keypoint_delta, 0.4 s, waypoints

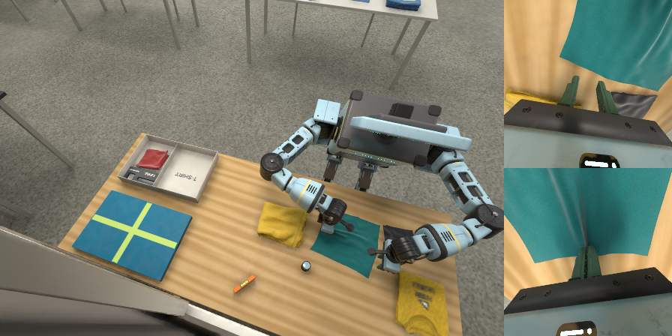R 309 1117 385, 1 100 0, -33 1 -95, 2. L 507 1076 226, 1 100 0, 33 0 94, 33. Base. Camera 1136, -2 84 54, 100 2 0

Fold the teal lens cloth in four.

R500500500499500496502500504 L508507534502499505499499497 B500500500
